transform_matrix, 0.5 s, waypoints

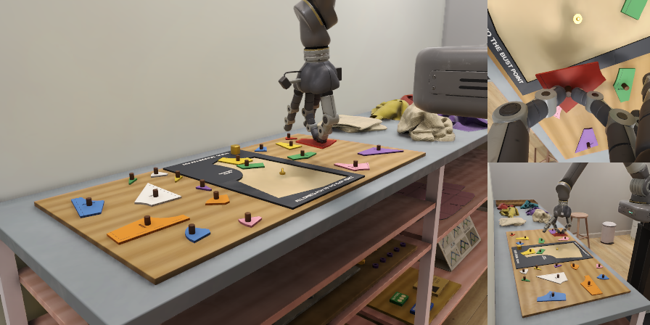R 545 -87 110, 3 -10 -99, 97 -25 5, 6, tips 0 -16 176, 30 106 171, 0 13 178, -30 106 171. Base. Camera -153 670 315, 77 -58 -26, -60 -80 -3
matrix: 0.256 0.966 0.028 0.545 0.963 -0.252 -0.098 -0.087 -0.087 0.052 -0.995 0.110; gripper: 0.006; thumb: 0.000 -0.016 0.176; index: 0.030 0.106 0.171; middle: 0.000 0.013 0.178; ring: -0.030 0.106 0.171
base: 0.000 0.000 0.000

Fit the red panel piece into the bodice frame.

matrix: 0.479 0.878 -0.007 0.482 0.873 -0.477 -0.097 -0.006 -0.088 0.041 -0.995 0.080; gripper: 0.000; thumb: 0.000 -0.008 0.172; middle: 0.000 -0.001 0.172
